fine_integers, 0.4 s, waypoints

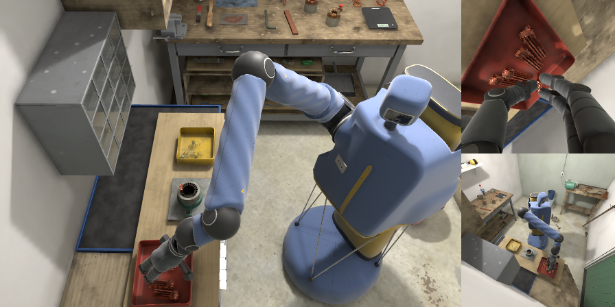R 923 63 103, 42 -20 -88, 89 25 37, 0, tips 0 -12 176, 15 11 178, -15 11 177. Camera 893 500 1143, -27 -55 -79, -90 44 0
92288,6296,10285,16715,20763,1545,22,0,-1150,17594,1517,1118,17790,-1517,1126,17736

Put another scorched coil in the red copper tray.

91030,6863,9370,16716,20772,1552,964,0,-1661,17632,1517,1504,17818,-1517,1688,17766
